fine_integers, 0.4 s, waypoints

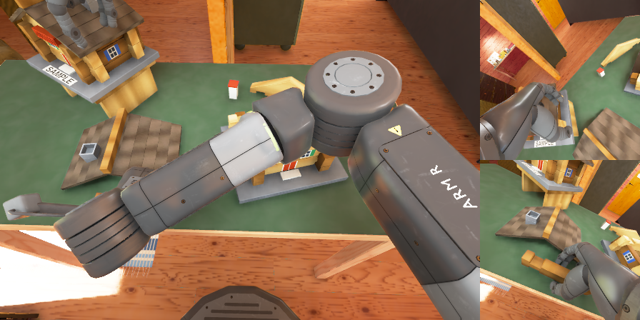R 344 209 21, 1 26 -97, 100 -6 0, 35, tips 15 22 124, 24 72 125, 6 72 125, -10 40 66, -22 39 60. L 559 258 249, 0 0 -100, -96 29 0, 54, tips 15 -12 125, 24 -81 126, 7 -81 126, -10 -41 66, -21 -39 60. Base. Camera 162 5 457, 55 1 -83, 2 -100 0
34354,20915,2080,-21404,-20238,-2824,3532,1459,2173,12410,2409,7195,12522,623,7215,12483,-1027,4045,6566,-2173,3871,5984,55939,25850,24911,18657,-25219,29,5367,1534,-1227,12455,2401,-8092,12565,659,-8097,12560,-965,-4057,6624,-2139,-3862,5991,0,0,0

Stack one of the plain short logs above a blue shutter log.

34330,20814,2076,-21405,-20235,-2828,2440,1459,2973,12410,2409,6395,12522,622,6415,12483,-1033,4054,6522,-2144,3864,5987,55926,25837,24917,18659,-25223,24,5361,1541,-1235,12457,2399,-8110,12566,656,-8102,12556,-967,-4062,6628,-2121,-3859,6000,1,-4,3
